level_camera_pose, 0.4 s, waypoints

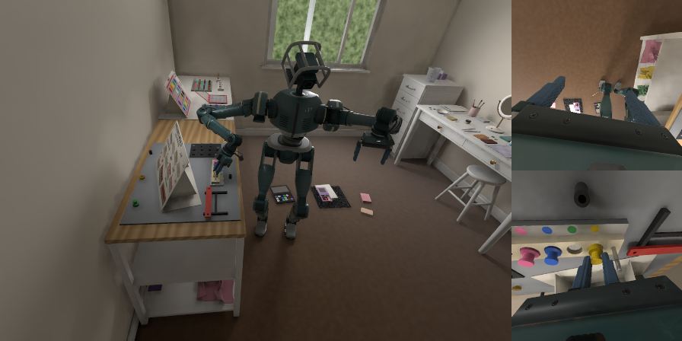R -159 837 1128, -46 87 -18, 36 0 -93, 20. L 544 588 943, 0 100 0, -99 0 13, 110. Base. Camera 906, 4 59 81, 100 -7 0
R460709532454587482536500407020 L636647486500600500401500513110 B500500500

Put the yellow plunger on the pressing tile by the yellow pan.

R460710532454587482536500407015
